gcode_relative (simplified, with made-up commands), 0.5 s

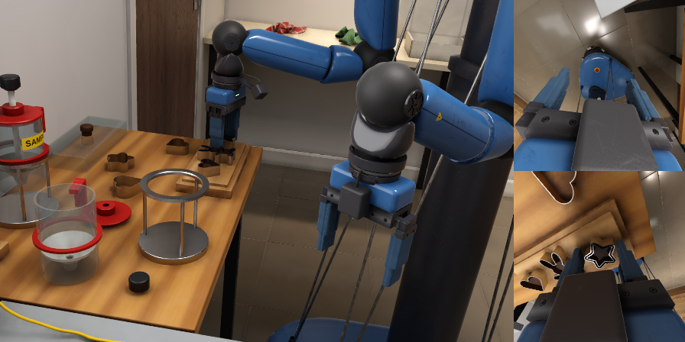R 333 -275 48, 0 0 -100, -74 -67 0, 56. L 339 296 110, 0 0 -100, 42 -91 0, 94. Base. Camera 715 796 507, -36 -83 -42, -93 37 8

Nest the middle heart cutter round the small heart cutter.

T1 G91 G1 X24.0 Y-13.9 Z32.2 A0.0 B0.0 C-7.2 S65.9
